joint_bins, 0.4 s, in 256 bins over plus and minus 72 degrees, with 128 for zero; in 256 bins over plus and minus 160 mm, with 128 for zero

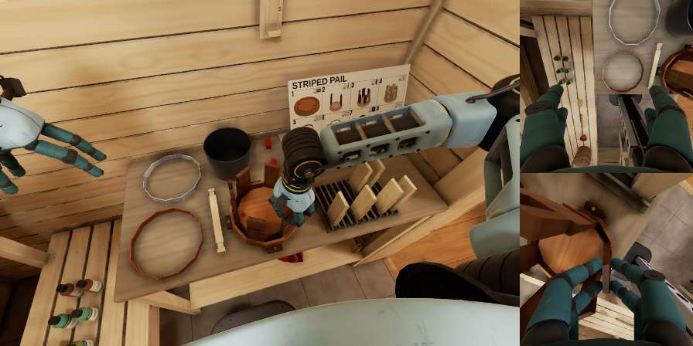R joints 93 53 -110 133 -100 76 51, 333 -153 962, -1 0 -100, -87 -50 1, 8, tips 19 -11 130, 19 13 130, -19 12 131, -19 -13 131. L joints 116 62 -100 109 106 -98 137, 434 264 1153, 0 0 -100, 0 -100 0, 112, tips 19 66 131, 19 -66 131, -19 -66 131, -19 66 131. Torso joints 771. Base. Head -15 54. Camera 123 -19 1461, 56 -15 -81, -26 -96 0

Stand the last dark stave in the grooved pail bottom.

135 133 134 132 139 135 121 49 128 123 129 128 133 129 128 134 128 128 124 128 128 128 128 128 128 128 128 255 128 128 128 128 128 128 128 128 128 128 128 128 128 128 128 128 128 128
